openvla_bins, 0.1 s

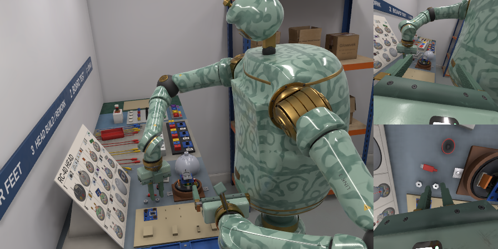R -110 258 1227, 7 92 39, 88 -23 41, 24. L 82 173 922, -13 -36 92, 99 -11 10, 110. Base. Camera 718, -7 -93 -37

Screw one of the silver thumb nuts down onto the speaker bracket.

128 130 129 128 128 128 56 128 128 128 128 128 128 255 128 128 128
